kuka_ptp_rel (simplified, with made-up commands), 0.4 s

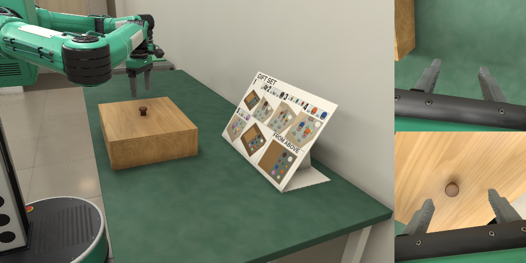R joints 81 58 -80 123 -94 95 -74, 482 -258 218, 1 -1 -100, -67 -74 0, 86. L joints 80 29 -78 99 -98 98 68, 584 98 214, 0 1 -100, 0 100 1, 60. Torso joints 674. Base. Camera 277 -1309 544, 34 84 -42, 93 -37 1

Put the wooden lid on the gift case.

R: PTP_REL {A1 -0.32, A2 10.48, A3 2.16, A4 1.21, A5 1.78, A6 0.21, A7 -9.17}
R: GRIP(92.3)
L: PTP_REL {A1 0.35, A2 3.08, A3 0.88, A4 3.69, A5 1.21, A6 0.88, A7 0.60}
L: GRIP(72.2)
